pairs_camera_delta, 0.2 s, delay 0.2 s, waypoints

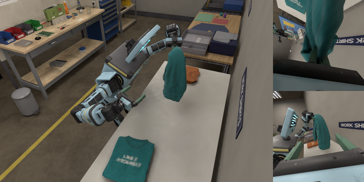R -2 5 1100, 69 -55 48, 72 42 -56, 110. L 266 -248 1270, 7 93 -35, 100 -6 3, 12. Base. Camera 2013, -3 -77 -64

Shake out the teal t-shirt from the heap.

R: position x=+0 y=+0 z=+1 | L: position x=+8 y=-117 z=-67 rotation rx=-20.8 ry=+1.0 rz=-0.7 grip=-5 | base forward=+0 left=+0 turn_left=+0.0
